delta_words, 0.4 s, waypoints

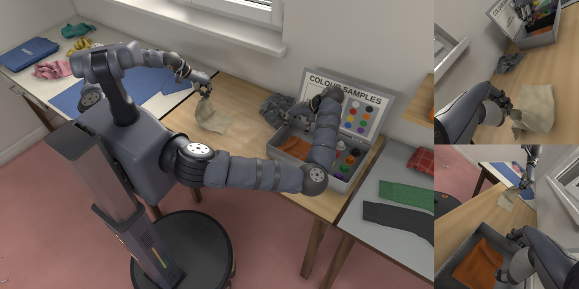R 215 878 834, 0 100 0, -76 0 64, 59, tips 15 10 125, 24 84 126, 6 84 125, -10 40 66, -21 39 59. L -157 875 1076, 0 100 0, -99 0 -14, 0, tips 15 -51 120, 23 -55 125, 5 -47 121, -10 -43 56, -22 -42 51. Base. Camera 1006, -8 75 66, 99 11 0

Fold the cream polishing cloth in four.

R right 0 open 1t500500500i500499500m500500500r500500500l500500500 L left 23 down 9 away 20 cw 9t503486492i498514494m500503498r500500500l500500501 B500500500
